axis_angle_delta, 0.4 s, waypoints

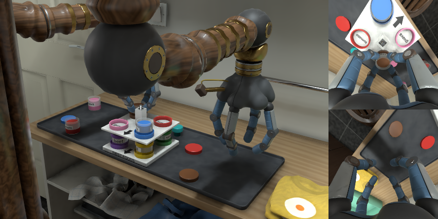R 483 -280 123, 0 0 -100, 100 -8 0, 61, tips 0 -40 179, 41 0 179, 0 41 179, -41 0 179. L 560 76 122, 0 0 -100, -100 9 0, 39, tips 0 29 178, 29 0 178, 0 -30 178, -30 0 178. Base. Camera -342 -539 571, 80 46 -39, 50 -86 1

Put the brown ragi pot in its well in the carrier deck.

right position: 0.0 0.0 0.0; rotation: -1.00 0.04 0.00 0.1; gripper: 6.2; thumb: 0.0 0.0 0.0; index: 0.0 0.0 0.0; middle: 0.0 0.0 0.0; ring: 0.1 0.0 0.0
left position: 0.0 0.0 -0.2; rotation: -0.12 -0.99 -0.05 0.1; gripper: 4.4; thumb: 0.0 0.3 0.0; index: 0.3 0.0 0.0; middle: 0.0 -0.3 0.0; ring: -0.3 0.0 0.0
base: 0.0 0.0 0.0
